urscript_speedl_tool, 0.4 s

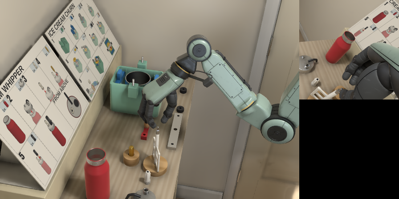R 61 852 1015, 0 100 0, -93 0 -37, 20, tips 20 37 148, 30 76 149, 8 76 149, -13 48 79. Camera 1068, 2 60 80, 100 -4 0

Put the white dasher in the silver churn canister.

speedl(in_tool([0.001, 0.000, 0.025, 0.00, 0.00, 0.00]), a=5)
rq_move(197)
set_thumb([0.000, 0.000, 0.000])
set_index([0.000, 0.000, 0.000])
set_middle([0.000, 0.000, 0.000])
set_ring([0.000, 0.000, 0.000])
